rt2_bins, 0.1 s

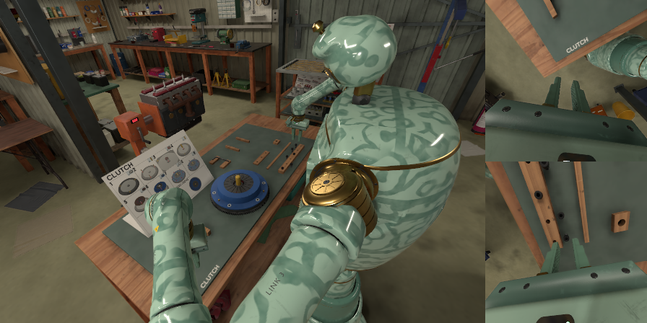R 298 -560 75, 0 0 -100, 99 -15 0, 25. L 347 349 208, 0 0 -100, -79 -62 0, 21. Base. Camera 60 553 750, 38 -71 -59, -90 -43 -7

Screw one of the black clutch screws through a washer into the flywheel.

0 128 128 123 128 128 128 197 128 128 128 128 128 128 206 128 128 128
